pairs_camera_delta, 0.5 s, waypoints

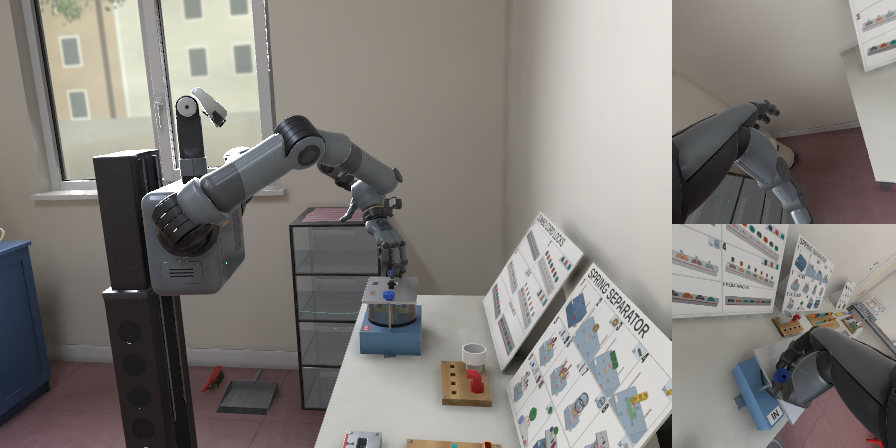R 147 119 1382, 5 98 20, 36 17 -92, 19, tips 16 29 123, 25 64 125, 6 63 125, -14 43 56. L 97 -15 1715, 5 97 22, -94 13 -33, 96, tips 17 32 109, 31 -126 110, 6 -127 111, -20 -126 107. Base. Camera 573, -5 -98 -22

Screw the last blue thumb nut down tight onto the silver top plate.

R: position x=+0 y=+0 z=-2 rotation rx=+2.7 ry=+59.3 rz=+12.9 grip=-14 thumb thumb_x=+2 thumb_y=+15 thumb_z=-4 index index_x=-1 index_y=-7 index_z=-2 middle middle_x=+0 middle_y=-7 middle_z=-2 ring ring_x=+0 ring_y=+0 ring_z=+0 | L: position x=+0 y=+0 z=+0 rotation rx=+0.1 ry=+0.6 rz=+0.2 thumb thumb_x=+0 thumb_y=+0 thumb_z=+0 index index_x=+0 index_y=+0 index_z=+0 middle middle_x=+0 middle_y=+0 middle_z=+0 ring ring_x=+0 ring_y=+0 ring_z=+0 | base forward=+0 left=+0 turn_left=+0.0
